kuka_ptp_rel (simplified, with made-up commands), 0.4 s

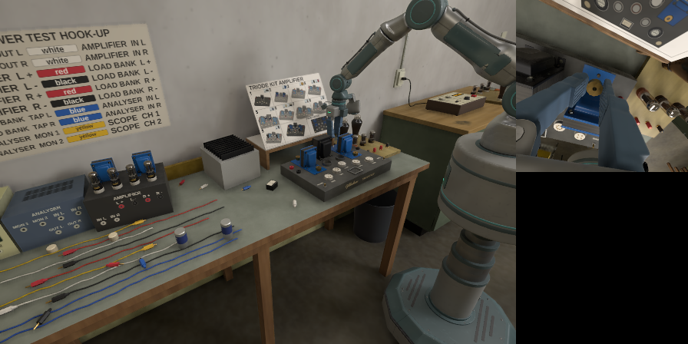R joints 1 48 89 0 42 -169, 651 -7 105, 1 0 -100, -21 -98 -1, 23. Torso joints 253. Base. Camera 108 1128 589, 61 -63 -49, -74 -67 -7

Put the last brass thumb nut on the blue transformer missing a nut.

PTP_REL {A1 0.18, A2 2.02, A3 -0.35, A4 0.01, A5 -1.68, A6 -0.19}
GRIP(0.1)
